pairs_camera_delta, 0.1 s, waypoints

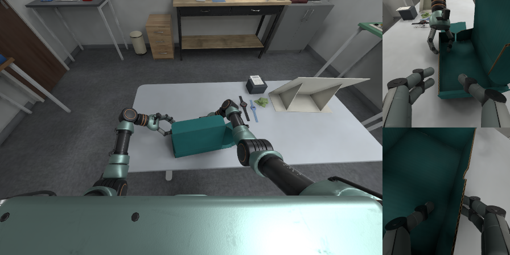R 66 4 845, -63 49 61, -48 -86 19, 45, tips 0 -31 145, 12 31 146, -12 31 147. L -111 -5 733, 77 19 61, 11 90 -42, 44, tips 0 31 146, 12 -30 147, -12 -30 147. Base. Head 0 57. Camera 741, 0 -54 -84

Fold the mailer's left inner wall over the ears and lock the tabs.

R: position x=-2 y=+8 z=+9 rotation rx=+0.3 ry=-0.1 rz=+0.2 grip=+7 thumb thumb_x=+0 thumb_y=-7 thumb_z=+2 index index_x=+0 index_y=+0 index_z=+0 middle middle_x=+0 middle_y=+2 middle_z=+0 | L: position x=+46 y=-6 z=+44 rotation rx=+5.2 ry=-7.3 rz=+7.9 grip=+1 thumb thumb_x=+0 thumb_y=+0 thumb_z=+0 index index_x=+0 index_y=+0 index_z=+0 middle middle_x=+0 middle_y=+0 middle_z=+0 | base forward=+0 left=+0 turn_left=+0.0 | head pan=-0.4 tilt=+0.0
